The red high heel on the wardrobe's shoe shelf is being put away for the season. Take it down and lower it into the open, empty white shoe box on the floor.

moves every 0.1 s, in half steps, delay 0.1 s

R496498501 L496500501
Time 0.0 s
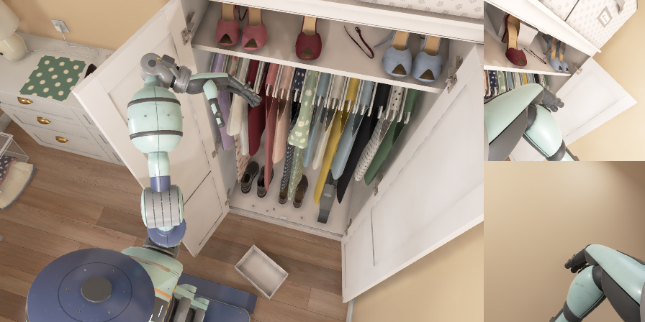C562 R512785173592489537538511408096t515488623i521606624m504606625r487607622e408855178 L495678375561537430431481430096t515512623i521394624m504394625r487393622e445698325

L504496516504496499500e537508501
L515494538508492500500e562512518
L529494561513484501500e582520534
L539496577517478502500e581522538
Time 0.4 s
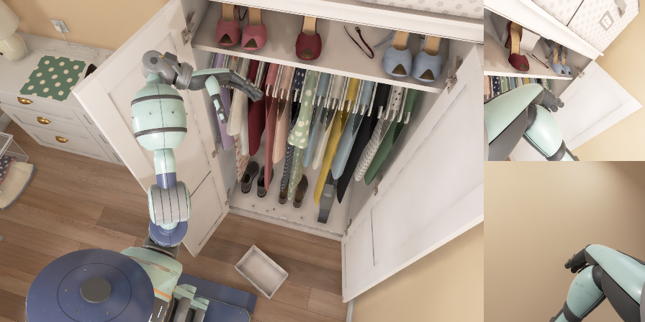C562 R512784173592489537538511408096t515488623i521606624m504606625r487607622e408855178 L498677382565541436435485425096t515512623i521394624m504394625r487393622e452699330

L542498581519474502500e571524533
L539498577517470502500e567524523
L533500568515468503500
L530502559515466503500
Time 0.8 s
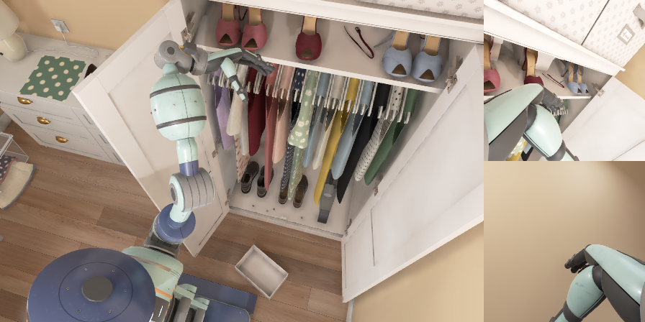C562 R512784173592489537538511408096t515488623i521606624m504606625r487607622e408855178 L507678399575550456453494412096t515512623i521394624m504394625r487393622e462703338

L528506551513464503500
L527508545511464504500
L526510539509464504500
L522514534507462503500
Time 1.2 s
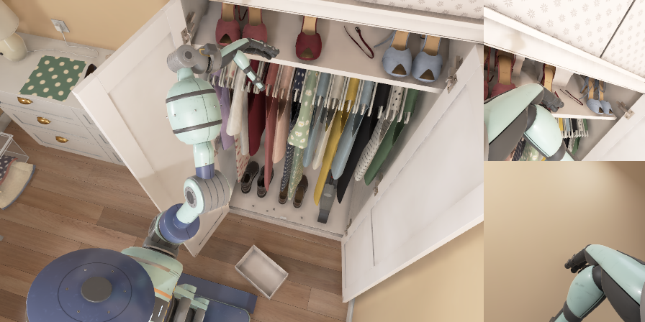C562 R512785173592489537538511408096t515488623i521606624m504606625r487607622e408855178 L514680410581555481477501403096t515512623i521394624m504394625r487393622e471707337

L517514529506462501500
L516514523506464501500
L515516521504464501500
L515520519504462501500
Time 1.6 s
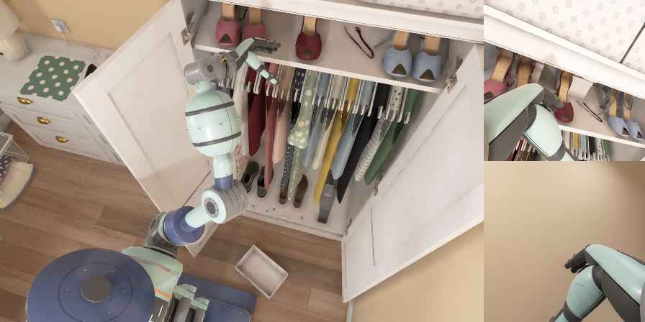C562 R512784173592489537538511408096t515488623i521606624m504606625r487607622e408855178 L518684416583556505503505400096t515512623i521394624m504394625r487393622e482715333

L513522520506462499500
L514522517506464499500e570572492
L514522517506464499500e573580505
L514524517505464497500e571586514
